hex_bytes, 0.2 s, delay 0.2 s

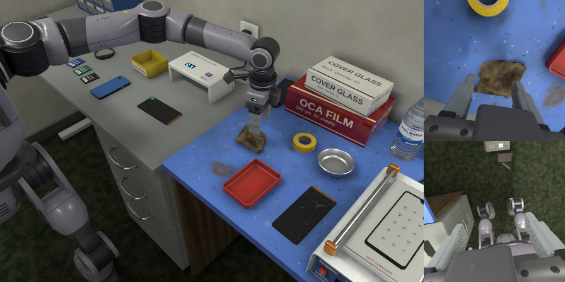R -340 275 219, 0 100 0, -71 0 -71, 94. L 104 602 686, 0 100 -2, -48 -1 -88, 60. Camera 667, -3 70 71, 100 5 0

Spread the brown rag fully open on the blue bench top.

8008008008008008000007FF7F78E07F87FC7F8B3E
